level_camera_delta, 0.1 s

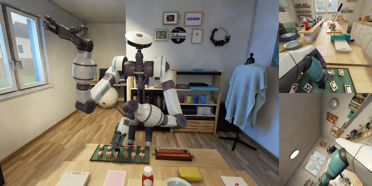R -352 -165 724, 47 -16 -87, -88 -12 -46, 119, tips 21 -14 152, 30 130 154, 6 130 155. L -149 480 741, -47 87 -12, -26 -1 97, 14, tips 21 -34 154, 23 -82 154, 9 -54 93. Base. Camera 546, 0 22 97, 100 -1 0

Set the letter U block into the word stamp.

R500500500t500500500i500500500m500500500 L493513495499501500499t500500499i500500500m500500500 B500500500
